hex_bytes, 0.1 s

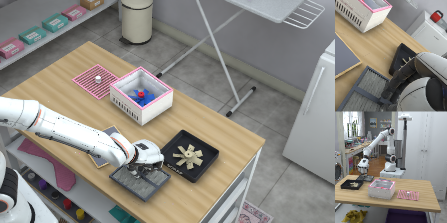R -27 1269 936, 1 100 -1, 64 0 77, 7, tips 21 51 176, 34 78 178, 8 79 178, -14 57 89, -30 56 80. Base. Camera 1318, 4 71 70, 100 -6 0

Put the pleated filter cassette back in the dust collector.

81281272B7FD7FF80EFFF8008008008008008008008008008018067F27FD8067ED800800800
